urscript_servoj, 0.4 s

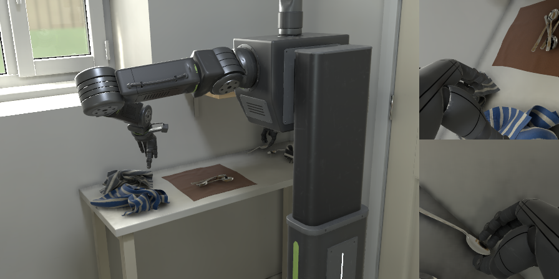R joints 26 50 -44 73 33 -19 29, 601 -373 834, 31 2 -95, 95 5 31, 19, tips 13 24 104, 20 55 105, 5 55 105, -8 34 55, -18 32 50. L joints 45 89 -74 130 58 -33 18, 382 281 951, 0 0 -100, -82 57 0, 81, tips 13 10 103, 18 -89 104, 3 -90 105, -11 -90 102, -24 -88 86. Torso joints 801. Base. Camera -877 833 1420, 82 -50 -29, -53 -85 -3
servoj([0.4601, 0.8648, -0.7628, 1.2800, 0.5714, -0.3313, 0.5067]) # right
rq_move(196) # right
set_thumb([0.013, 0.024, 0.104]) # right
set_index([0.020, 0.055, 0.105]) # right
set_middle([0.005, 0.055, 0.105]) # right
set_ring([-0.008, 0.034, 0.055]) # right
set_little([-0.018, 0.032, 0.050]) # right
servoj([0.7856, 1.5543, -1.2930, 2.2746, 1.0199, -0.5685, 0.3094]) # left
rq_move(0) # left
set_thumb([0.013, 0.010, 0.103]) # left
set_index([0.018, -0.089, 0.104]) # left
set_middle([0.003, -0.090, 0.105]) # left
set_ring([-0.011, -0.090, 0.102]) # left
set_little([-0.024, -0.088, 0.086]) # left
set_torso([0.801])
set_base([0.000, 0.000, 0.0000])

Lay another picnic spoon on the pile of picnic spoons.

servoj([0.5297, 0.8377, -0.8172, 1.2045, 0.6283, -0.3135, 0.4595]) # right
rq_move(164) # right
set_thumb([0.013, 0.019, 0.104]) # right
set_index([0.020, 0.060, 0.105]) # right
set_middle([0.005, 0.060, 0.105]) # right
set_little([-0.017, 0.032, 0.049]) # right
